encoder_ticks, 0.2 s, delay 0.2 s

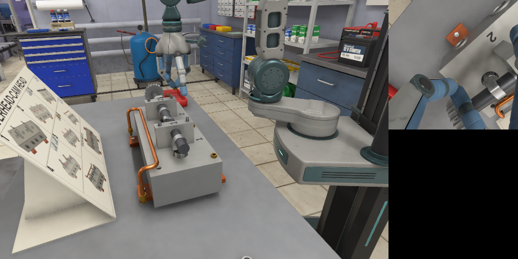R joints 25 -31 -5 106 0 78 -18, 515 -36 178, 1 0 -100, 91 40 1, 0, tips 0 -5 157, 99 0 155, 0 7 157, -99 0 155. Torso joints 546. Base. Camera 386 738 413, 8 -88 -47, -100 -8 -3
2327,1698,1996,3256,2049,2933,1846,0,0,-5,157,99,0,155,0,7,157,-99,0,155,546,0,0,2048

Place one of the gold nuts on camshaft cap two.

2339,1649,2031,3171,2034,2985,1551,0,0,27,130,97,0,156,0,-38,113,-97,0,156,546,0,0,2048
